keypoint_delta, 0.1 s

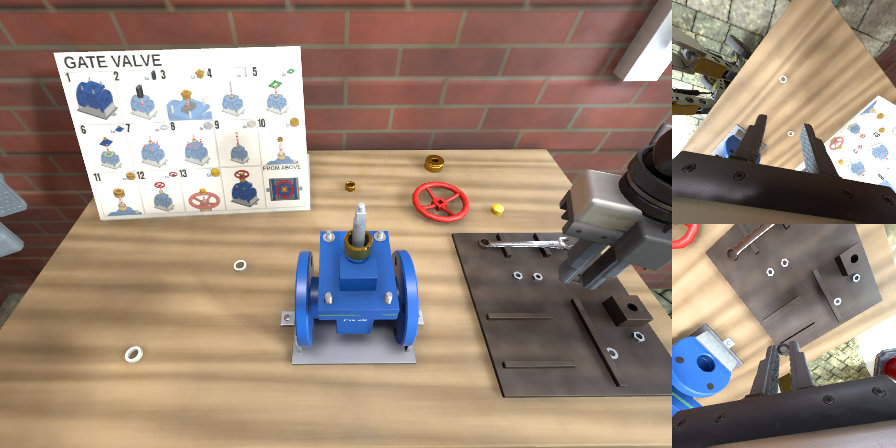R 279 313 200, 1 100 1, 94 0 -35, 14. L -284 203 183, 0 100 0, -50 0 87, 43. Base. Head 0 49. Camera 477, 0 75 66, 100 0 0

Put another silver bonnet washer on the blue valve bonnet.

R444485480504500499493500496 L500500500
